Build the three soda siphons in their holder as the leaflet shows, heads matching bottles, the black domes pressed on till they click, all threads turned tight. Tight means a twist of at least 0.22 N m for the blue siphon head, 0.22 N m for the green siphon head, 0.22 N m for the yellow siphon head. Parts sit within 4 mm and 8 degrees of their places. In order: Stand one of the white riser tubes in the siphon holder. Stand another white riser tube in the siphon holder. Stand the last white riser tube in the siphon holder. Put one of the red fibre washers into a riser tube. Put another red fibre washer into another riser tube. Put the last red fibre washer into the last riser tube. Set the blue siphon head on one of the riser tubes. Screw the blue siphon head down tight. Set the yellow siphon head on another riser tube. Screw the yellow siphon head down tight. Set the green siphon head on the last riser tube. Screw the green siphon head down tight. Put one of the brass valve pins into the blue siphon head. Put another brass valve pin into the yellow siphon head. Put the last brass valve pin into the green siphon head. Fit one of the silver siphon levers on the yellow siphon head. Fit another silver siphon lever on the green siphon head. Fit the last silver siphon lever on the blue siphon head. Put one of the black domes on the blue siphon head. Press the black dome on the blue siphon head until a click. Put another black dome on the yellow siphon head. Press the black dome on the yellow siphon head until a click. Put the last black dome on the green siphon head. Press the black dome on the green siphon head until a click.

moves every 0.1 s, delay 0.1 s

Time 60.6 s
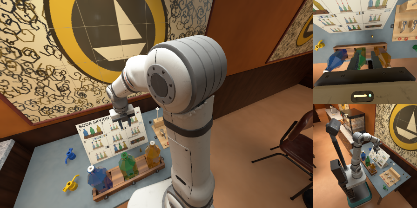C541 R460630352499600499590501543034e511522290

R533505549
R533507548501501499500
R532508548
R532509548
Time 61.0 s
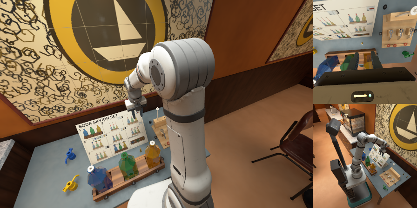C541 R474632372499600499591501542034e511524301

R533509548
R533509548
R532508548
R532508547
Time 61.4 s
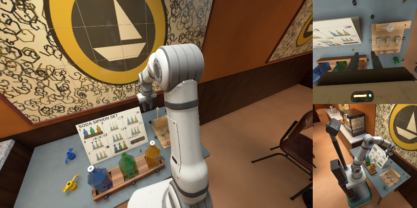C541 R487636392499600500591501542034e512529314

R530508544
R527509539
R521513530
R515517521
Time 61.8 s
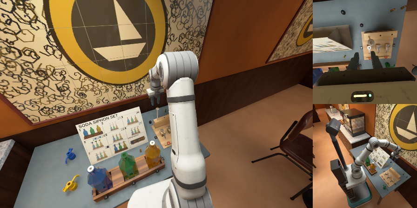C541 R499640410499600500591501542034e516537328

R507518512
R503516505
R501510501500500499500
R500504500
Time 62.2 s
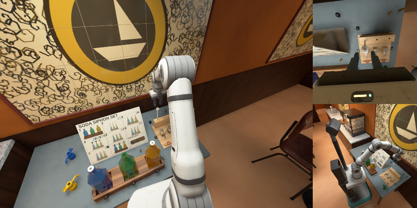C541 R502647414500600500591501542034e517541334

hold
R500500499
hold
hold
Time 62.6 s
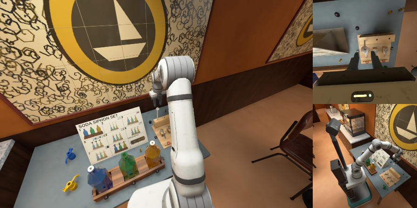C541 R502647414500600500591500542034e516542335

hold
R500507500
R500514500
R500520500
R500520500
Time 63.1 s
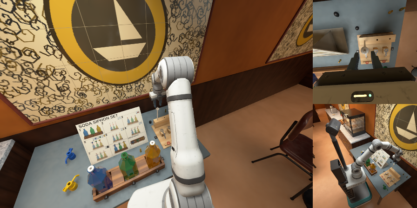C541 R502650414500600500591500542034e516543336

R500513500
hold
hold
R500499499500500500473
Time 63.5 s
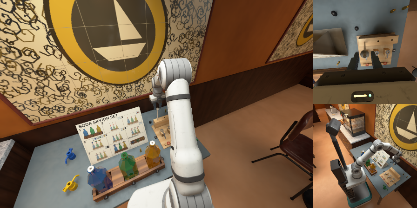C541 R502656414500600500591500542034e516545338

hold
hold
R500500500
hold
